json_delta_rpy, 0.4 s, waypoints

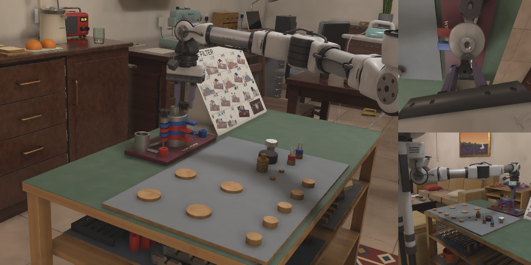R 916 -96 131, 0 0 -100, 89 46 0, 33. Base. Camera -31 969 497, 61 -73 -31, -76 -65 6

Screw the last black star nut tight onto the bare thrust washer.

{"arm": {"position": {"x": 0.0, "y": -1.9, "z": -0.1}, "rotation": {"roll": 0.0, "pitch": 0.0, "yaw": -54.7}, "grip": 0.00}, "base": {"forward": 0.0, "left": -0.1, "turn_left": 0.0}}
